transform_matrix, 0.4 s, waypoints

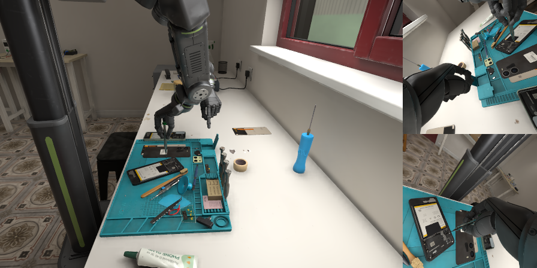R 254 -232 855, -1 4 -100, -72 69 4, 2, tips 13 32 105, 20 46 105, 5 46 106, -8 34 52, -18 34 47. L 421 -119 842, -6 0 -100, -13 99 1, 0, tips 28 -65 79, 24 -89 104, 5 -33 54, -8 -32 49, -18 -31 46. Base. Camera 190 -866 1180, 24 86 -45, 96 -26 2
right matrix: -0.695 -0.719 -0.015 0.254 -0.719 0.694 0.040 -0.232 -0.019 0.038 -0.999 0.855; gripper: 0.002; thumb: 0.013 0.032 0.105; index: 0.020 0.046 0.105; middle: 0.005 0.046 0.106; ring: -0.008 0.034 0.052; little: -0.018 0.034 0.047
left matrix: -0.990 -0.126 -0.057 0.421 -0.126 0.992 0.003 -0.119 0.056 0.010 -0.998 0.842; gripper: 0.000; thumb: 0.028 -0.065 0.079; index: 0.024 -0.089 0.104; middle: 0.005 -0.033 0.054; ring: -0.008 -0.032 0.049; little: -0.018 -0.031 0.046
base: 0.000 0.000 0.000

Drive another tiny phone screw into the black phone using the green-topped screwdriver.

right matrix: 0.086 -0.995 -0.040 0.258 -0.996 -0.087 0.007 -0.230 -0.011 0.039 -0.999 0.855; gripper: 0.000; thumb: 0.014 0.037 0.104; index: 0.020 0.044 0.105; middle: 0.005 0.044 0.105
left matrix: -0.990 -0.126 -0.057 0.421 -0.126 0.992 0.002 -0.119 0.056 0.009 -0.998 0.842; index: 0.024 -0.092 0.102
